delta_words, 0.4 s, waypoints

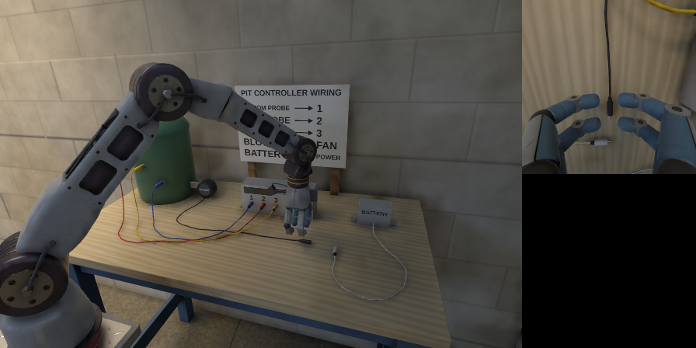R 84 512 800, 0 100 0, 35 0 94, 22, tips 18 -19 130, 18 19 130, -18 19 130, -18 -19 131. Base. Camera 556, -2 38 93, 100 6 0

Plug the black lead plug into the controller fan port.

R right 4 down 47 near 2 cw 1 close 1t500500500i500500500m500499500r500501500
